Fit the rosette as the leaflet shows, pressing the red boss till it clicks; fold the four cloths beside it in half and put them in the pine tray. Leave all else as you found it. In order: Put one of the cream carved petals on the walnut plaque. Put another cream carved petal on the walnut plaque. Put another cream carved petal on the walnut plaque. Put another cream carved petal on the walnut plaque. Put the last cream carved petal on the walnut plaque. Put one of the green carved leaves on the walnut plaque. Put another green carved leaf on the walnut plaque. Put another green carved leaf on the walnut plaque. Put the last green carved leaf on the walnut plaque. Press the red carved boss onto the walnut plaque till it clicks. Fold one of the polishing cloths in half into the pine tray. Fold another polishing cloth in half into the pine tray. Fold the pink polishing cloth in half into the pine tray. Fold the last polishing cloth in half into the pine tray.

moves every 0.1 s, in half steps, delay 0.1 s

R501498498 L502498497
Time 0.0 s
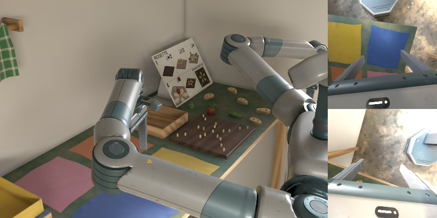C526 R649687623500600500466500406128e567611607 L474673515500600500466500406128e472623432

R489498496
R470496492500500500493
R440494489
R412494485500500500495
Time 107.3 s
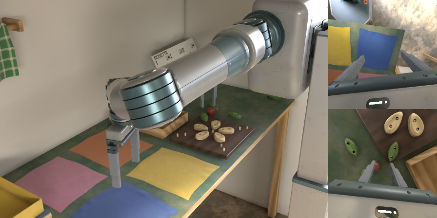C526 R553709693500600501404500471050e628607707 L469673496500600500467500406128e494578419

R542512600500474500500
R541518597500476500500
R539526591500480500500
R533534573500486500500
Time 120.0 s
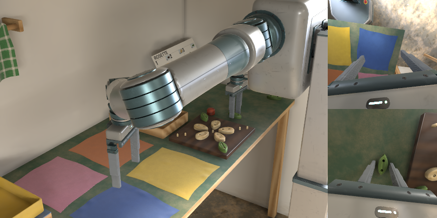C526 R586724692500600500435500424050e650602705 L469673496500600500467500406128e494578419

hold
hold
R502498501500498500460
R502498501500498500460
R502498501500500500464
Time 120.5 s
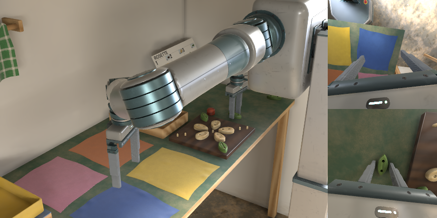C526 R586725692500600500435500424049e650602705 L469673496500600500467500406128e494578419

hold
hold
hold
R502480499e501488502
R499458498500498500500e507476504
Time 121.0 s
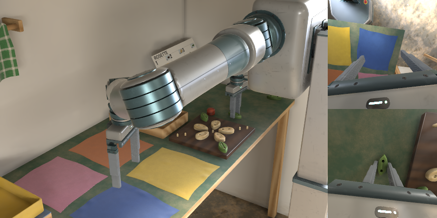C526 R587724692500600500435500424035e650602705 L469673496500600500467500406128e494578419

R482434483500492500500e500472506
R461424467500486500500
R439428449500478500500
R427440440498474499500
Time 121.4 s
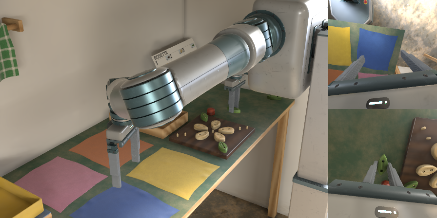C526 R583714689500600500439500421035e651598706 L469672496500600500467500406128e494577419

R421462432498468499500
R413478428500464500500
R412490426500462500500e395522508
R408494425500462500500
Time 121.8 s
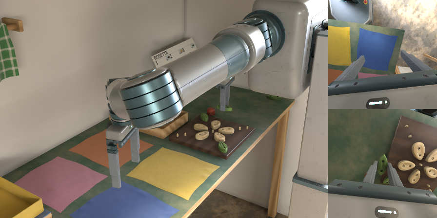C526 R569708678500600500455500411035e640600707 L469673496500600500467500406128e493578419

R408494425499462502500
R408496425499462502500
R408498425499464502500
R410500425500466500500e377522479
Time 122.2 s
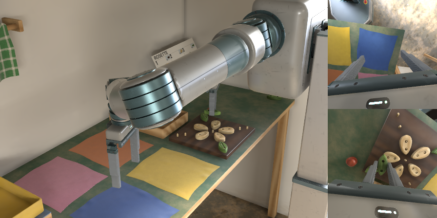C526 R553707665500600500476500403035e621604707 L469673496500600500467500406128e494578419

R410502425500466500500e377518474
R410502425500468500500e378514468
R410504425499468502500
R410504425499468502500
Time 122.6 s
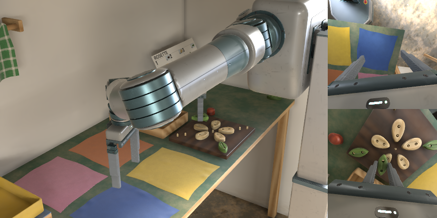C526 R539708654500600500493500400035e600607703 L469673496500600500467500406128e494578419

R411510427499470502500
R417516431499472502500
R432524443499480502500
R449528458499486502500
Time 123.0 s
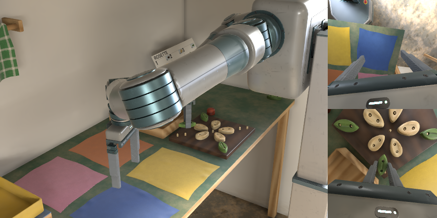C526 R522710640500600500513500401035e582611695 L469673496500600500467500406128e494577419

R473522476
hold
R501502498
hold
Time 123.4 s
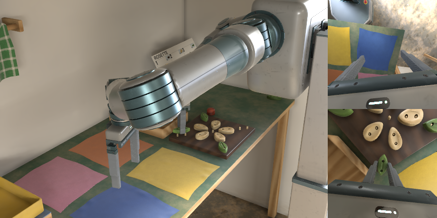C526 R517714635500600500517500402035e575614690 L469673496500600500467500406128e494577419

hold
hold
R502500501502500499500
R501502502
R501506502e486498492
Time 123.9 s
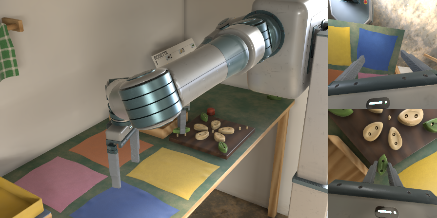C526 R517714635500600500517500401035e575614690 L469673496500600500467500406128e494577419

R501510502
R504512501
R504512499
R504512499
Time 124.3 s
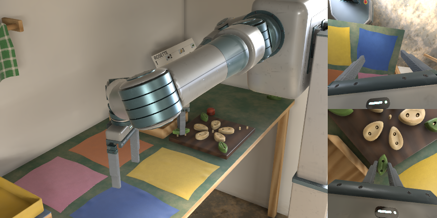C526 R517715636500600501517501402035e573614689 L469673496500600500467500406128e494577419

R502512501
R502512501
R502514501
R502512501
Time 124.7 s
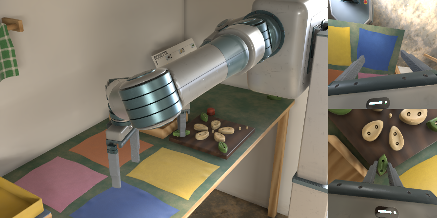C526 R517717636500600501517501402035e574616689 L469673496500600500467500406128e494577419

R502510501
R502506501
hold
hold
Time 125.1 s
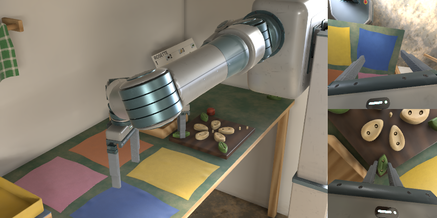C526 R517719636500600500517500402035e574617688 L469673496500600500467500406128e494577419

R502502501
R502500501502500501512
hold
hold
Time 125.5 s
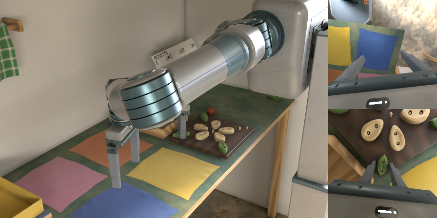C526 R517719636500600501517501402047e574617688 L469673496500600500467500406128e494578419

R504496501500500500500
R504494501
R504486501
R502476501
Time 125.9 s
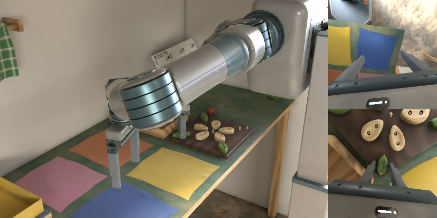C526 R517719636501600501517501402047e573617688 L469673496500600500467500406128e494577419

R502454501
R502440501
R502448501
hold
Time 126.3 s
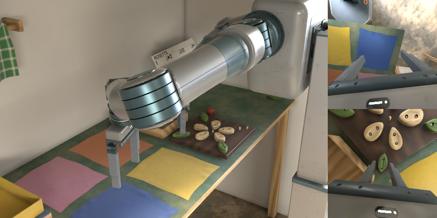C526 R517713636500600501517501402047e574614690 L469673496500600500467500406128e494577419

hold
hold
hold
R519498513500502500500
R540496529502504501500
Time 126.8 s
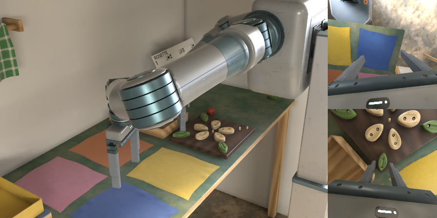C526 R517710636501600501517501402047e574612691 L469673496500600500467500406128e494577419

R569496553504508501500e560484538
R590496569504512501500
R601494580506514500500
R605494583506514500503
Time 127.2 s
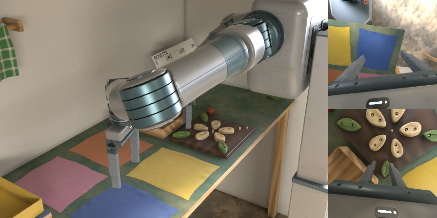C526 R523709641500600502515502401047e582610696 L469673496500600500467500406128e494577419

R607494583506514500500
R607494583506514500500e610474537
R607494583504514499500e613468533
R605494583507514498500
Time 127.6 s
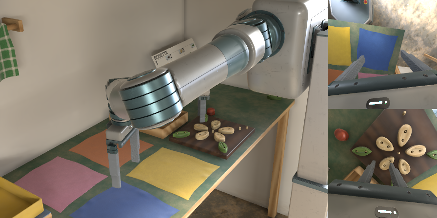C526 R543708657500600506505506400050e602607704 L469673496500600500467500406128e494577419

R606496583507514498500
R607496581506514500500
R606496583506514500500
R607496583504512499500
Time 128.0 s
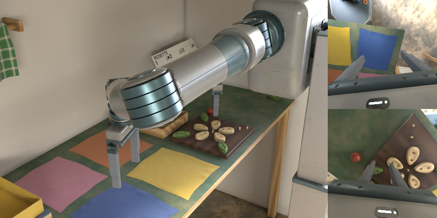C526 R558708669502600509498509400050e622601708 L469673496500600500467500406128e494577419

R607498583504512499500e610464498
R605498583504512499500
R605500583506512500500
R605500583506510500500
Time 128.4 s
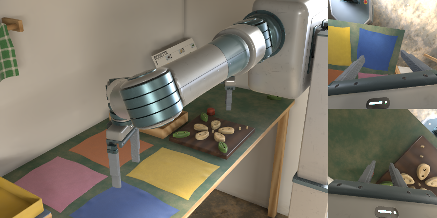C526 R578707685503599512490512401050e642596708 L469673496500600500467500406128e494578419

R607502581504510499500
R607500581504510499500
R605500581504510499500
R605500581506510500500
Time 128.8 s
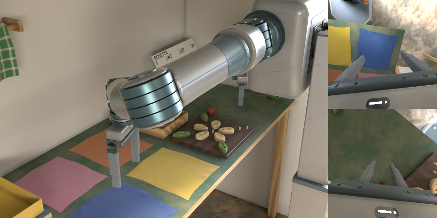C526 R594708698504599514485514402050e660590704 L469673496500600500467500406128e494578419

R605500581506510500500
R605500583506512500500
R605500583506512500500
R605500583504512499500
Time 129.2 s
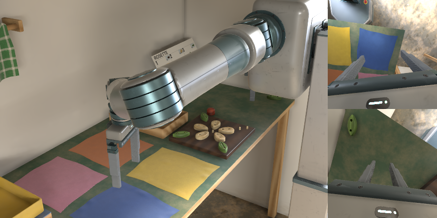C526 R613708714505598517478517404050e674585699 L469673496500600500467500406128e494578419

R607500581504510499500
R607500581504510499500
R605504581504508499500
R602508578504506501500
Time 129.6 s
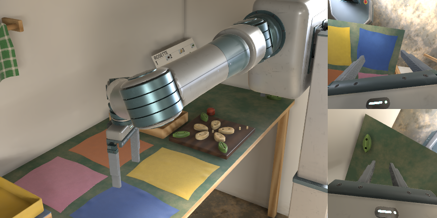C526 R631708728506598519472520406050e683581695 L469672496500600500467500406128e493578419

R586510568
R567512552
R541526533
R522538520
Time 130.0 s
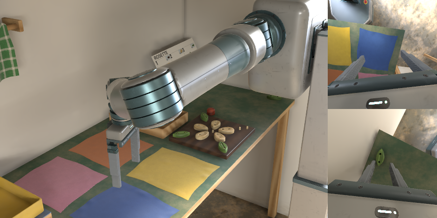C526 R646710740506598520469521407050e686580693 L469672496500600500467500406128e493578419

R509548513
R504546509
R504538507
R503528505
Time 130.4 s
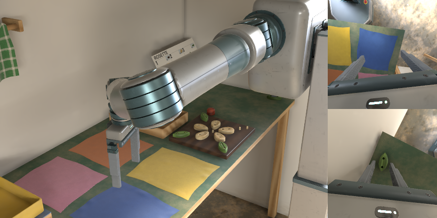C526 R649717743506598520469521407050e682583695 L469672496500600500467500406128e493578419

R504516501
hold
R502500499
hold
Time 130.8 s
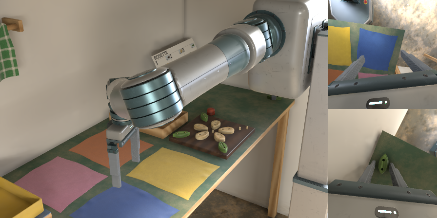C526 R649722744507598520469521407050e679585696 L469672496500600500467500406128e493578419

hold
hold
hold
R499498496
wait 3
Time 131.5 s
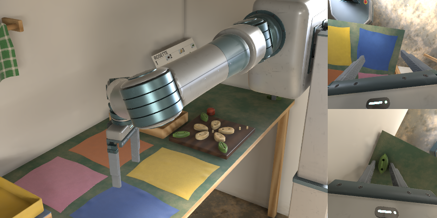C526 R649722744507598520469521407050e679586696 L469672496500600500467500406128e493578419

R503502497500502500494
R503508497500502500492
R503510497
hold
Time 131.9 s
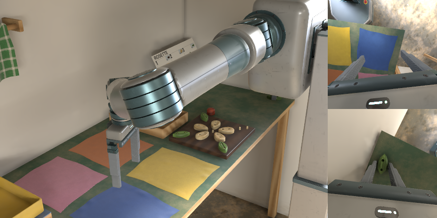C526 R649723744507598520469521407042e679586697 L469672496500600500467500406128e493578419

R498502493498500501500
R495500486493500502500
R493502480489500503500
R492502473486500505500
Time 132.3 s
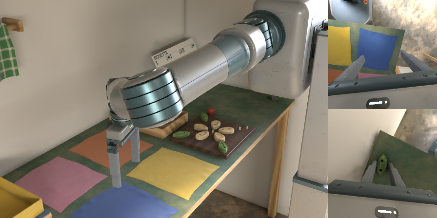C526 R649723742506598518468519407042e678586697 L469672496500600500467500406128e493578419

R493502471484500506500
R491502471484500506500
R491502471482500506500
R491502471484500506500
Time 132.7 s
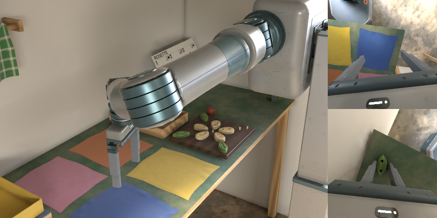C526 R648724738503600509468509406042e678586697 L469672496500600500467500406128e493578419

R492500475486500505500
R494498482491500504500
hold
R500498494498500501500
